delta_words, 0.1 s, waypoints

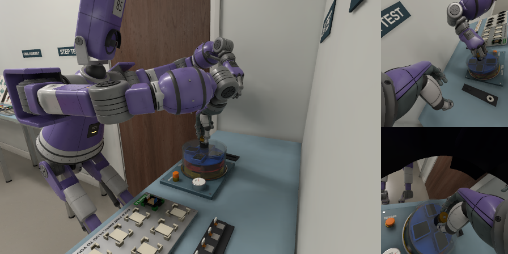R 42 257 657, 0 100 0, -29 0 96, 28, tips 15 24 124, 24 67 126, 6 67 126, -10 41 66. L 170 140 858, 0 100 0, -37 0 93, 48, tips 15 -15 124, 24 -78 125, 6 -78 125, -10 -40 66. Base. Camera 1193, -1 31 95, 100 2 0

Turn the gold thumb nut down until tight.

R near 1 tipaway 0 close 3t500503500i500499500m500501499r500500499 L near 1 tipaway 0 open 1t499500500i500500500m500500500r500500499 B500500500
